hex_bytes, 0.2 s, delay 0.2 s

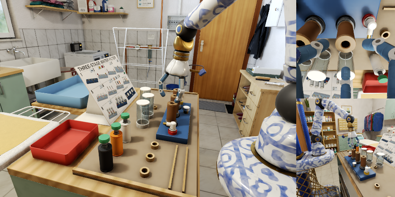R 108 249 659, -11 99 3, -70 -6 -71, 61, tips 0 -39 146, 34 20 146, -34 20 146. Base. Camera 422, 1 37 93, 100 -2 0

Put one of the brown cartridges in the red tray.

8167F18E9800800800916800800800800800800800800800800800800
